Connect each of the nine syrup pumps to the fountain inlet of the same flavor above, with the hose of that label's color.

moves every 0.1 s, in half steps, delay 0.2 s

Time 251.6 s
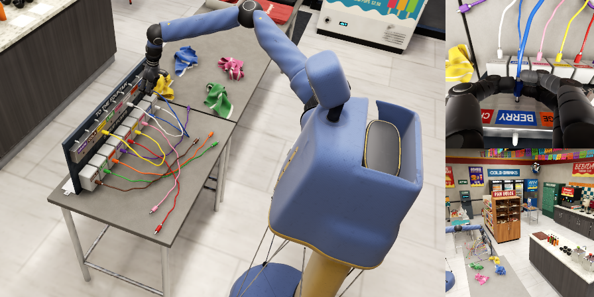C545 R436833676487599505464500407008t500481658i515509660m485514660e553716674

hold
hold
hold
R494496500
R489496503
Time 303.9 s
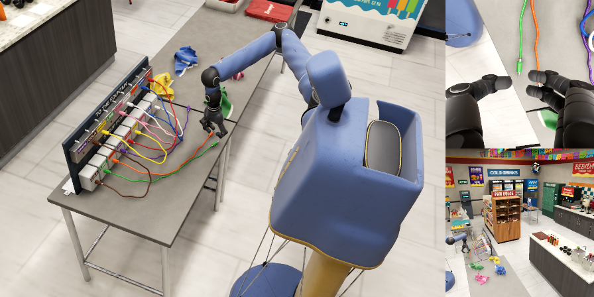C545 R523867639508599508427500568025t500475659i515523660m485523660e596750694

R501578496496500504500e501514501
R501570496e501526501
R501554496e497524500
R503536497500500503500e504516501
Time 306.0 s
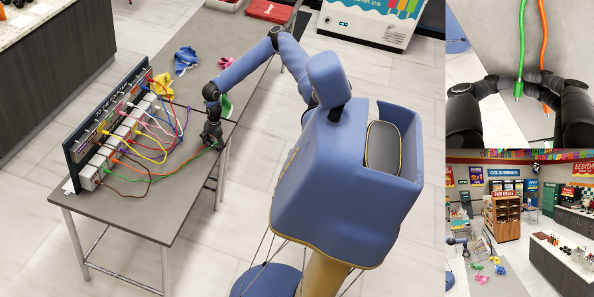C545 R522889639504600505427500568015t500478658i515514659m485517660e594754693

Ri500496500
hold
Ri500496500
hold
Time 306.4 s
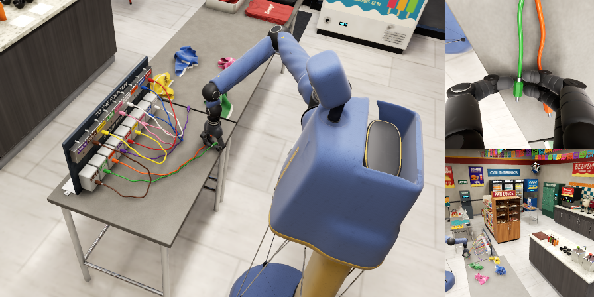C545 R522889639504600505427500568014t500478658i515512659m485517660e594754693

Rt500508497i500496498m500495498
Rt500517492i500489494m500488494
Rt500524485i500482489m500481489
Rt500524485i500480489m500480489
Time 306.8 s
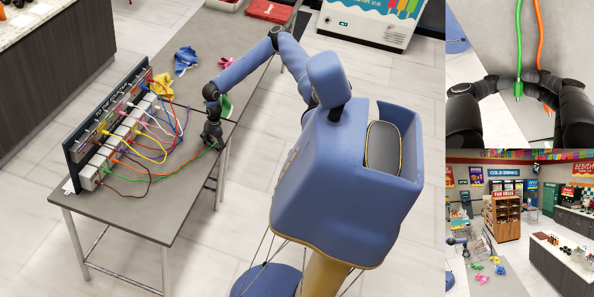C545 R522889638504600505427499568011t500480658i515511659m485516659e594754693

Ri500480488
hold
Ri500479488m500480489
hold
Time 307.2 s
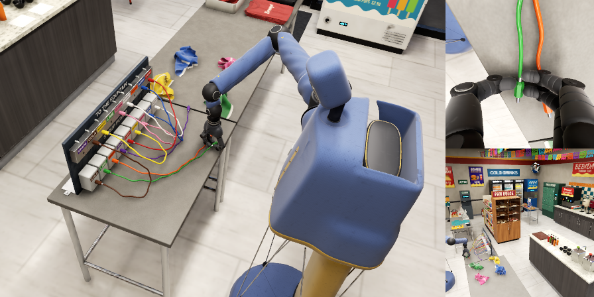C545 R522889638504600505427499568008t500483657i515512659m485516659e594754693

hold
R500478494499500499500
R498450490496500502500
R495420479493494504500t500522486i500480489
R495400465493486504500t500519488i500482490m500483491e524462506
R494398439496468504500t500518489i500483491m500484492e496456499
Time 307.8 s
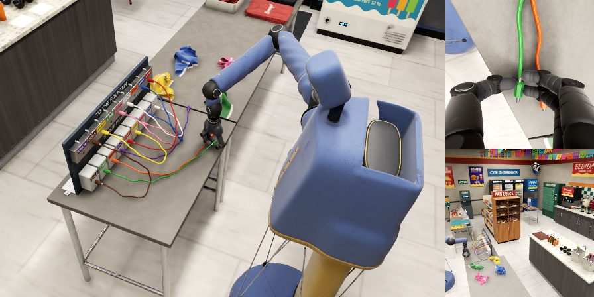C545 R522882637503600503427500568008t500483657i515511660m485516659e598751694

R495408415499450501500t500520487i500481489m500482490
R491420401499438499500t500522486i500479488m500480489
R486426399500434497500t500523485i500478487m500479488
R475422402500430497500e416458476
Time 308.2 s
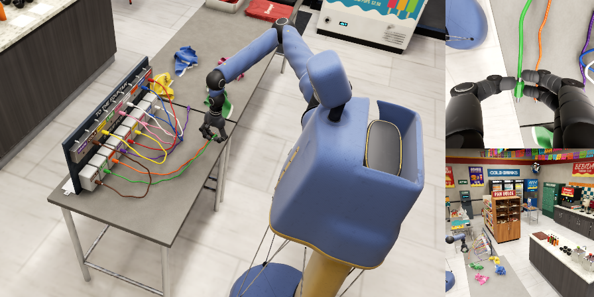C545 R521862623499600501411499545008t500483657i515511660m485516660e592742693

R459418412499428499500m500479488e413450467
R441418425500432497500e414448469
R425418440500436497500e415448461
R411428457499442499500e430454461
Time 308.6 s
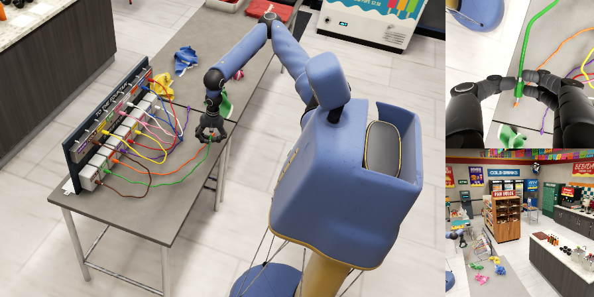C545 R514845604500600500400500495008t500483658i515511660m485515660e572732686

R402430473500448500500e439456462
R395434486500454500500e442460462
R392442495500458500500e445466462
R391452499501460501500e449446458
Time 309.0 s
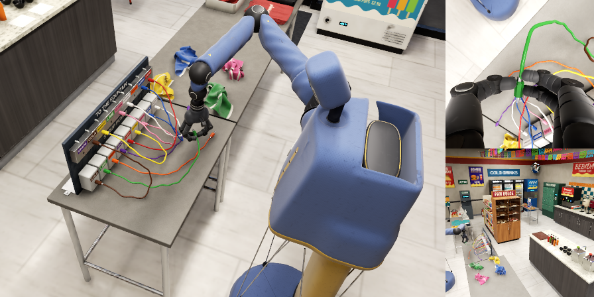C545 R494830596500600500411500454008t500483658i515511660m485515660e556721677

R391462499503460503500e449414443
R388468502502460504500e450392428
R384476506503460506500e449422432
R387486509503460506500e447470445
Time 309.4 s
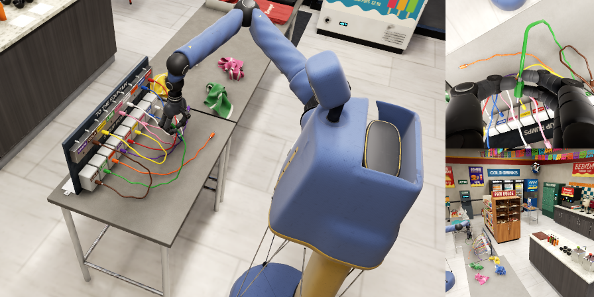C545 R470821596500600501429501429008t500483658i515511660m485515660e544703663

R397498510503464506500e449500458
R420504509503472506500e462506470
R446504507503482506500
R460504504503486506500
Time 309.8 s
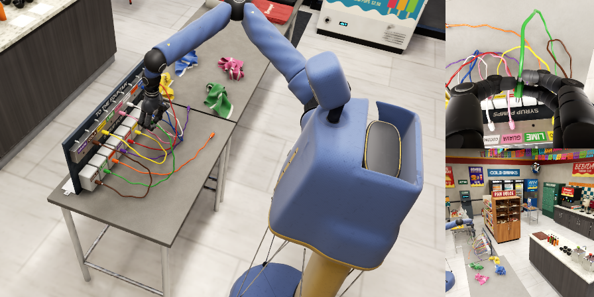C545 R446819598497600502451500413008t500483658i515511660m485515660e534699653

R460506504502486504500i500479487
R442520509502486504500t500520487i500481489m500482490
R421536516502486504500t500517490i500484491m500484492
R416548522502490504500t500520488i500482489m500482490
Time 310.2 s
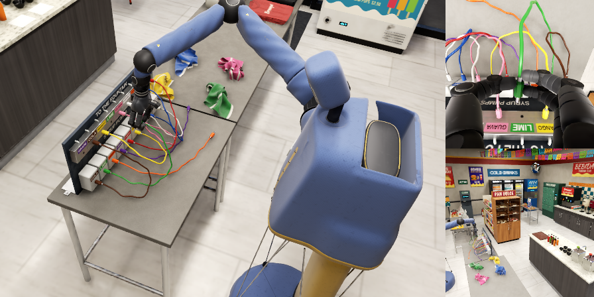C545 R435821600495600502462500407008t500483658i515511660m485515660e528701648

R423550523t500522486i500480488m500480489
R441536521t500524484i500478486m500478487
R459516517
R479502508
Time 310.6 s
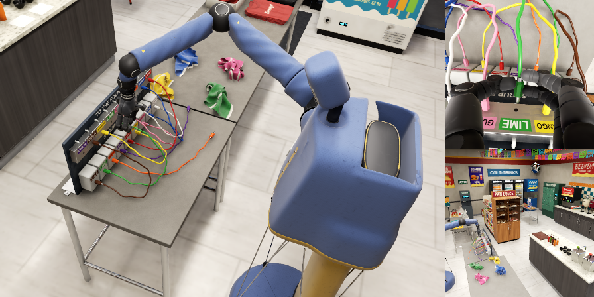C545 R418831605494600502468500405008t500483658i515511660m485515660e519710642

R494498500i500479487m500479488
Rt500521486i500481488m500481489
Rt500518489i500483490m500484491
Rt500518490i500484491
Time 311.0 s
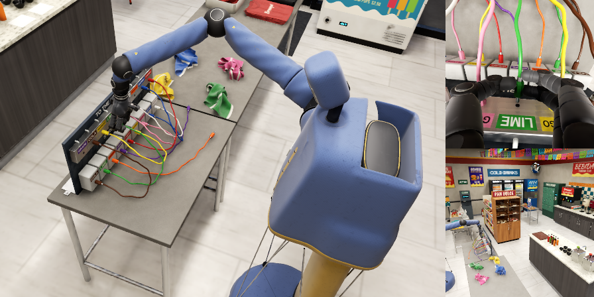C545 R414833607493600502467500405008t500483658i515511660m485515660e518711640

hold
hold
R501498496
hold
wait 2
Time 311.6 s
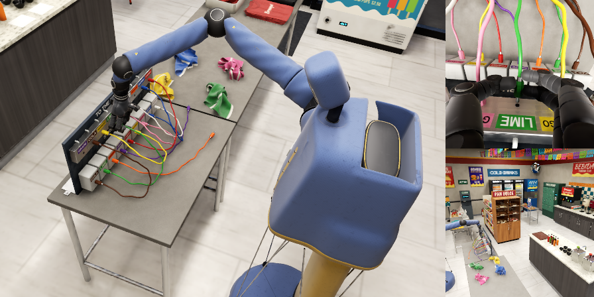C545 R413833606492600503467500405008t500483658i515511661m485515660e517711640

R494494500500500494500
R487492502497500492500
R487494502498500493500
R493496502500500497500
R494496500
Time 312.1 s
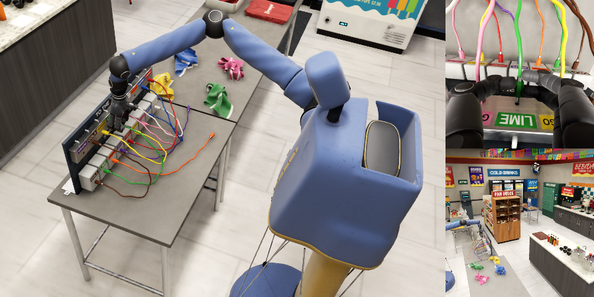C545 R412832607496600501467500405008t500483658i515511661m485515660e514712637

R496496502
R499496499
hold
Rt500520487i500482489m500482490
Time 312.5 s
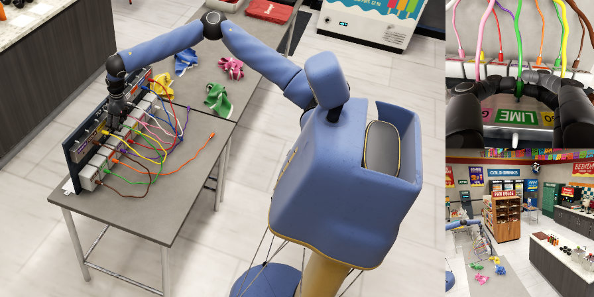C545 R410832608497600501468500405008t500483658i515511661m485515660e514712636

hold
R500498497t500518489i500484490m500484491
R496498499
R492496500
R490496502500500503500t500520488i500482489m500482490
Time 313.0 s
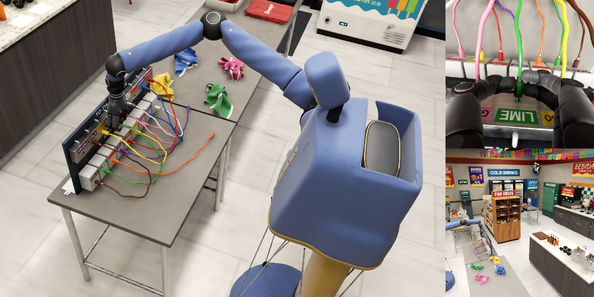C545 R410832608497600501468500405008t500483658i515511661m485515660e513712635

R489498503t500522486i500480488m500480489
R487498505t500524484i500478486m500479487
R486496503501500501500
R484496502
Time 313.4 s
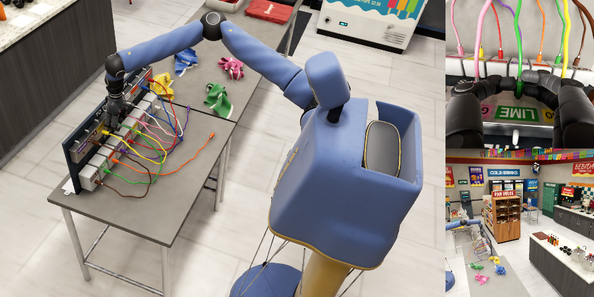C545 R408833608496600501468500405008t500483658i515511661m485515660e513713635

R483496503501500501500
R482498505501500501500
R482498505
R482498505
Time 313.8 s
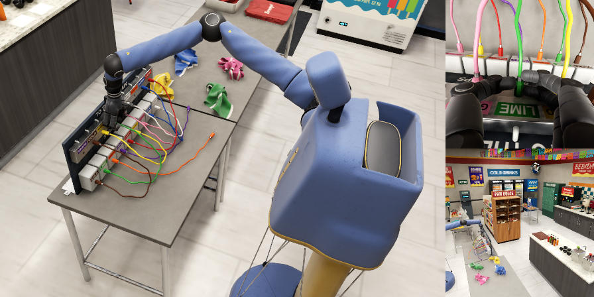C545 R407832609495600502468500405008t500483658i515511660m485515660e512713634

hold
hold
R493498502t500522486i500481488m500481489
R503498497t500511493i500492494m500491494
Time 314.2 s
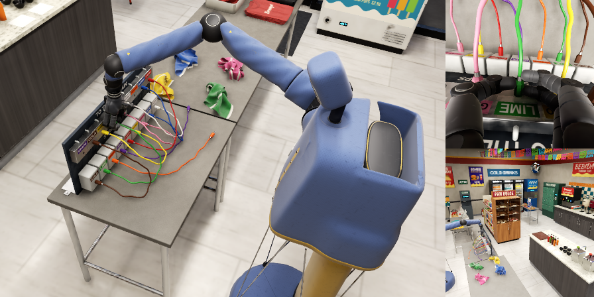C545 R407832609494600502468500405008t500483658i515511660m485515660e512714634

R503498497500500500500t500498499i500506498m500503498
R503498497t500493501i500511500m500507500
Rt500493502i500511501m500507501
Rt500494502m500506501
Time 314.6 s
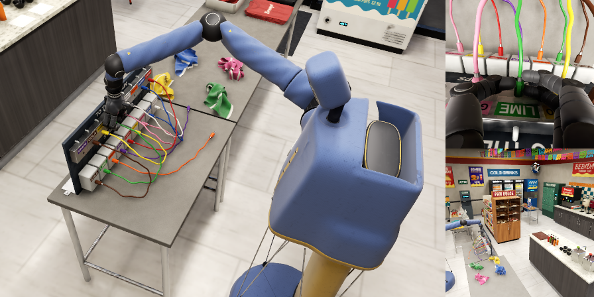C545 R407833609494600502467500405012t500481657i515514659m485517659e513713635

Rt500498500i500503500m500502500
hold
R503496497t500501500i500499500
hold
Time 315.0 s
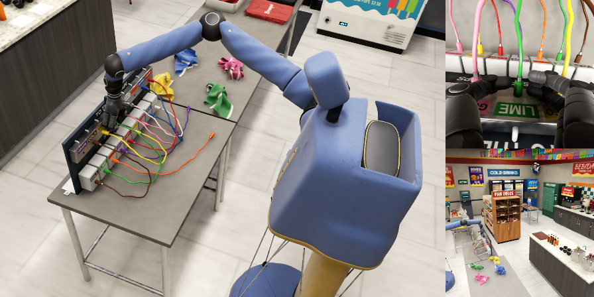C545 R407832609494600502468500405026t500475658i515523660m485523660e513713635

R507486496499500499500i500500501
R515466492498500496500
R529446492498502493500e508470497
R547438494497508492500
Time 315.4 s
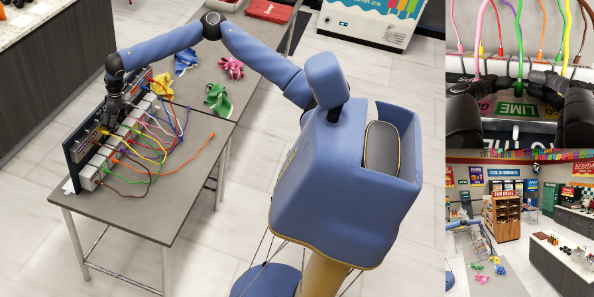C545 R408830608495600502468500405025t500476659i515523660m485523660e514711636

R568452509497518492500
R589480529498530496500
R603504545499538499500e570510583
R612510551499544499500e580514587
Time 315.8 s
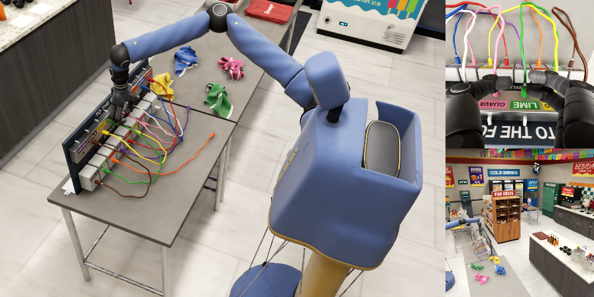C545 R422821611499600501456500410025t500476659i515523661m485523660e523705645

R615510550499546499500e586516584
R616510549499546499500e589522581
R615514548500546497500e590504568
R615520548501546499500e587498557
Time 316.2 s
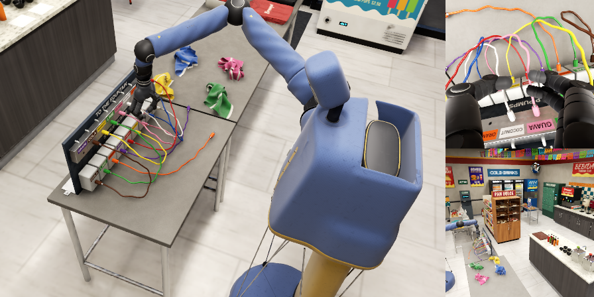C545 R446823623499600500429499430025t500476659i515523661m485523660e543707664

R612528548501548499500e591510558
R612536548501550501500e591530558
R606544545503550500500e586538554
R603552545503550500500e579548547
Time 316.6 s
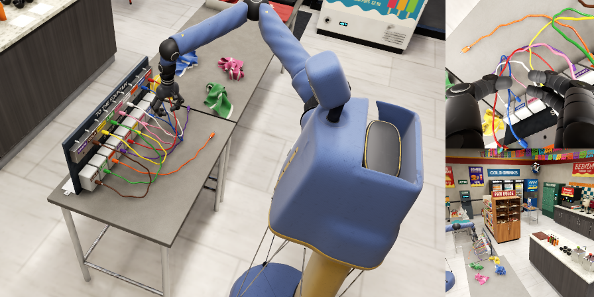C545 R470830634499600501408499460025t500476659i515523661m485523660e564709677

R600560542506550500500e573550542
R595566540506550500500e566550535
R593570538507550498500e560546529
R593572538507552498500e560548527
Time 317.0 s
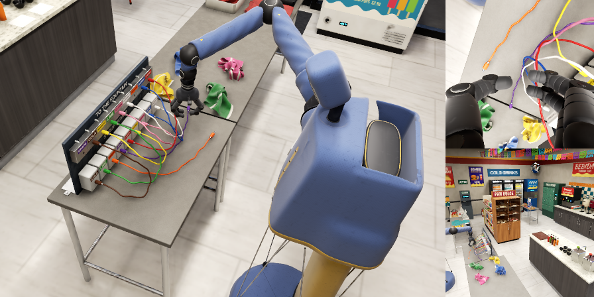C545 R491843644499600505400500497025t500476659i515523661m485523660e580718687

R589568537507548498500e563556526
R583564534507544498500e560558524
R570554531506538497500e547544517
R550538520504530498500e530526509
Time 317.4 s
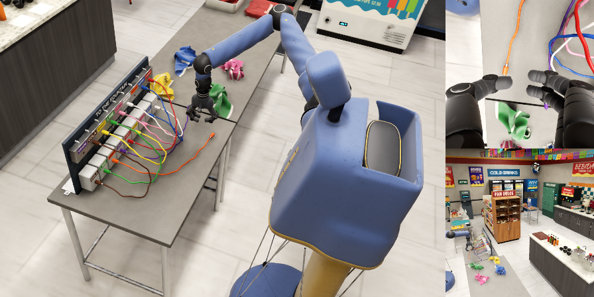C545 R511858653503600509406500533025t500476659i515523661m485523660e594729692

R530522509503518500500
R514508502
hold
hold
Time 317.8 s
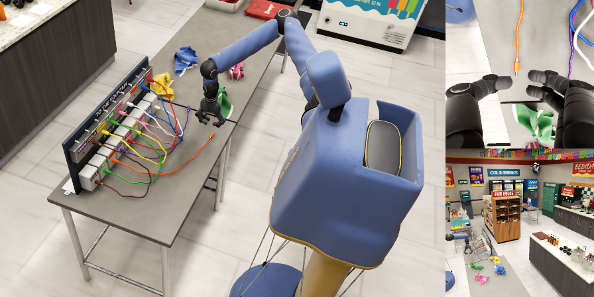C545 R518865656505599511411500547025t500476659i515523661m485523660e599733694

hold
R504520496497500500500
R507546493
R508570491496498502500
R507580490493498504500e499540501
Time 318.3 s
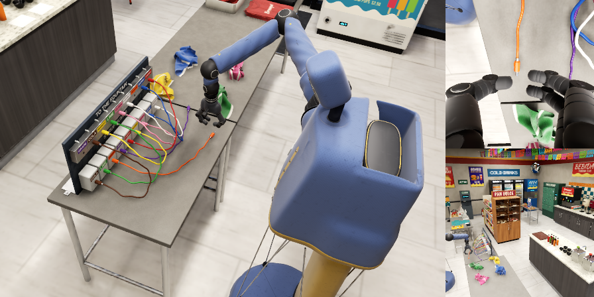C545 R519868656505599509412501547025t500476659i515523661m485523660e598735694

R507574493e507542504
R504556496e506546503
R503538497e509542503
R503524497e510532504
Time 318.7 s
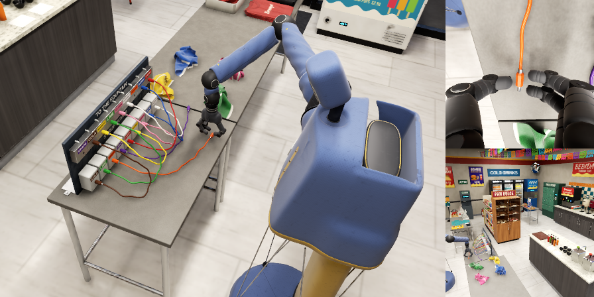C545 R520884655504600506411501546025t500476659i515523661m485523660e597744694

R500508497e506514503
Re501506501
Ri500501501
Rt500499500
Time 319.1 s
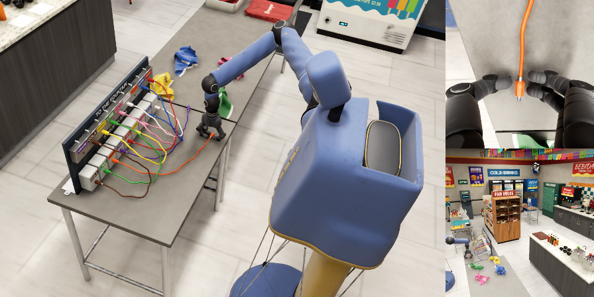C545 R520889655503600506411500546024t500476659i515522659m485523660e598748694

Rt500504500i500497501m500496500
Rt500505500i500496501m500495500
Rm500495500
Rt500503500i500496501m500495500
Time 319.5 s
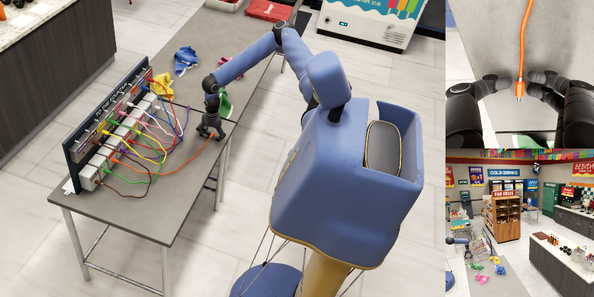C545 R520889655503600506411500546021t500478658i515521659m485521660e598748694

Rt500503500i500496501m500495500
Rt500498500m500501500
Rt500497500i500496501
Ri500496501m500501499
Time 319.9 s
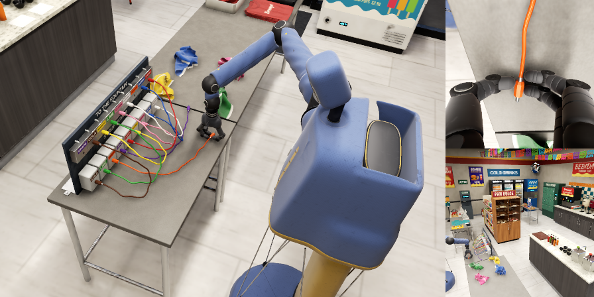C545 R520889654503600506411500546013t500481658i515516659m485517661e598748694

hold
Ri500496501
Rt500506498i500498499m500496498
Rt500515493i500492496m500489495
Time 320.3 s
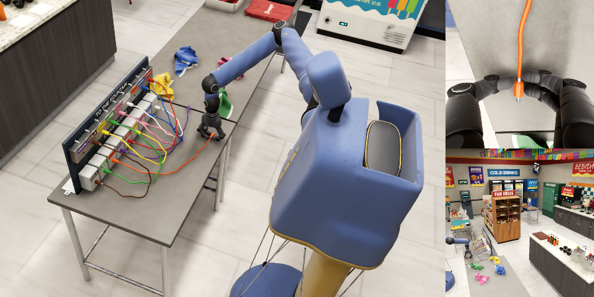C545 R520889655503600506411500546014t500479658i515512659m485518660e598748694

Rt500523486i500485490m500482490
Rt500524485i500482490m500480489
Ri500482490
hold
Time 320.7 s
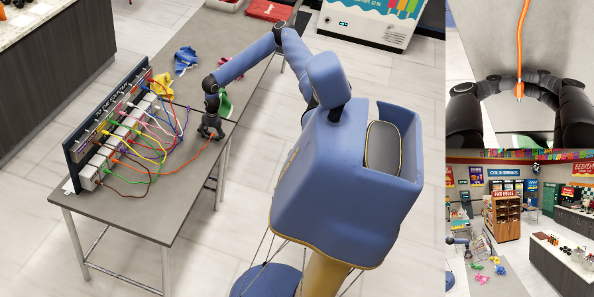C545 R520889655503600506411500546008t500483657i515511658m485517659e598748694

Rm500479489
hold
hold
R501478496499498501500
R500452492496498502500
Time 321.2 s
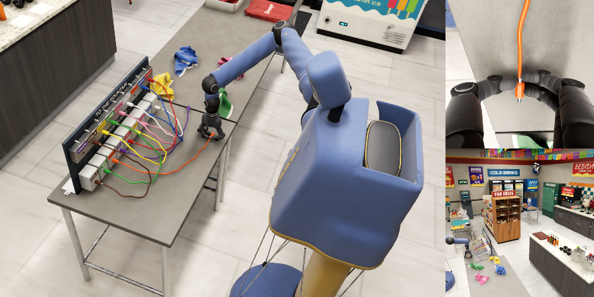C545 R520889655503600506411500546008t500484657i515511658m485517660e598748694

R498422482494496503500t500520488i500483491m500481490
R499404469493490504500t500517490i500486493m500483492
R507404446493476502500e523466502
R512410426494462500500t500520488i500483491m500481490
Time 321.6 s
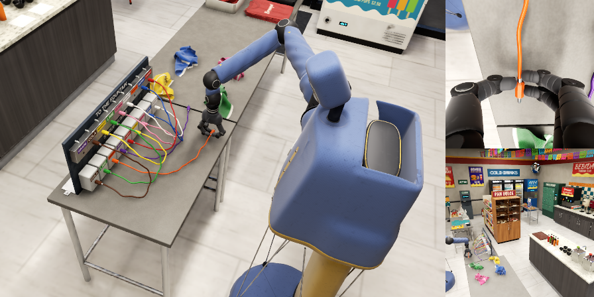C545 R519877652501600503410500543008t500484657i515511659m485517660e605744695

R513420410499452499500t500522486i500481489m500479488
R513424405500444497500t500523485i500480488m500478487
R500418412500436497500e459462491
R484410424499432499500e454452487
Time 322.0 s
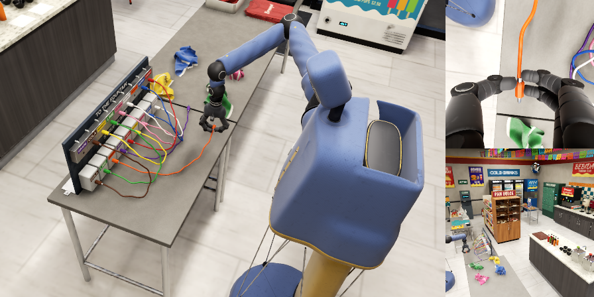C545 R522859636500600500401500515008t500484657i515511659m485517660e603737695

R460408449499432499500e451450484
R438408475500436497500e451448484
R421416505500444497500e457452484
R414426527501454499500
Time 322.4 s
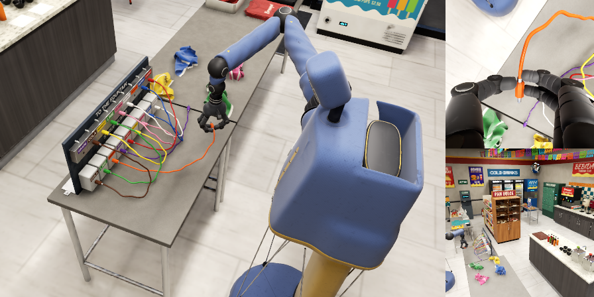C545 R516840623499600500406499466007t500484657i515511659m485517660e592726691

R409436538500460500500
R406444544500464500500e463470484
R407456547501466501500e455452474
R405464545504468504500e452422463
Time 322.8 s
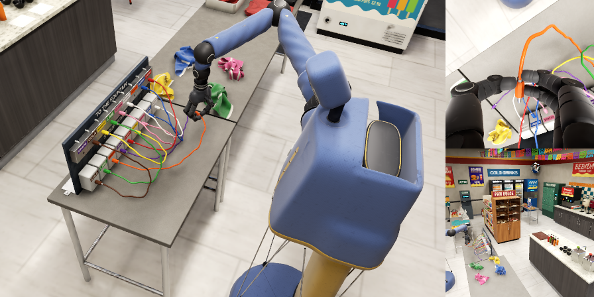C545 R497826630500600500423500437007t500484657i515511659m485517660e583718687

R401474547506468505500e449434463
R400482548506470505500e447466469
R408496545504474507500
R422502539504478507500
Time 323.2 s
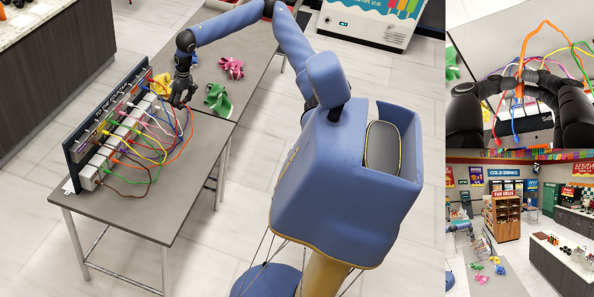C545 R475819640498600501440500420007t500484657i515511659m485517660e571705679

R446504526504484507500
R465504514503490506500
R469506512504492504500
R459510517504490504500t500521487i500482490m500480489e471504487
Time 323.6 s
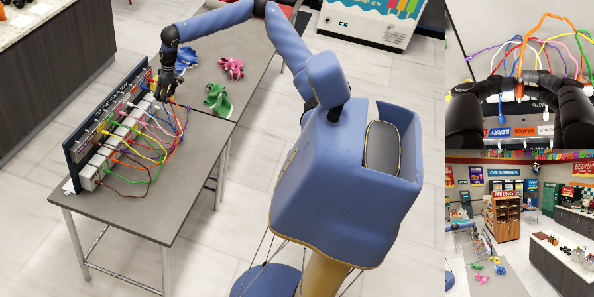C545 R460820648495600502453500412007t500484657i515511659m485517660e565706677

R440524523502490504500t500518489i500485491m500482491e459522486
R423538529502492504500e443540482
R424548530t500520487i500483489m500480489
R431546526503498503500t500523485i500481488m500478487
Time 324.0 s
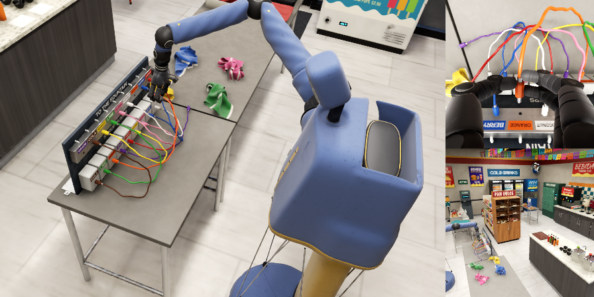C545 R449824652492600503459500409008t500484657i515511660m485517661e555709673

R447530519i500480488
R464510512
R482500505
Ri500481488
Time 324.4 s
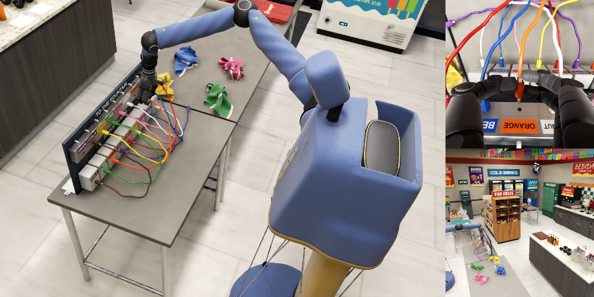C545 R435833658492600504460500408007t500484657i515511660m485517661e545714668

Rt500520488i500483490m500481489
Rt500517490i500485492m500483491
R500496497
R494496500499498499500
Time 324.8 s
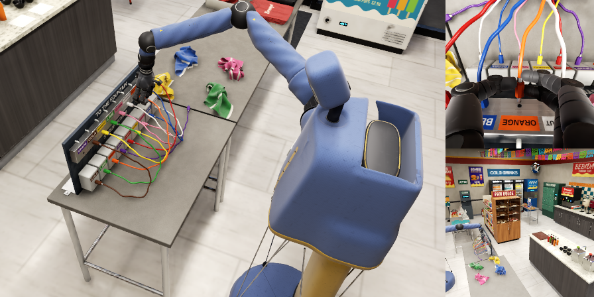C545 R433833659491599504460500408008t500484658i515511660m485517661e545715668

R490494502497498494500
R490494502498498496500
R490496499
R494496500
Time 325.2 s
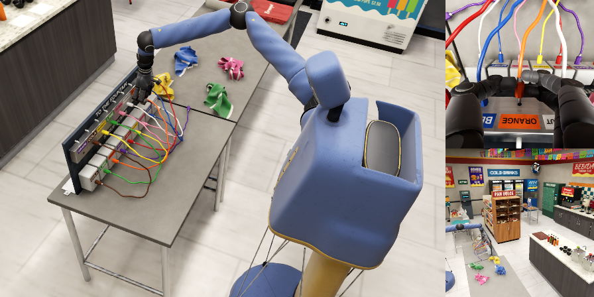C545 R431833659493600503461500408008t500484658i515511660m485517661e542715666

R496496502
hold
R500498497
Rt500520488i500483490m500481490
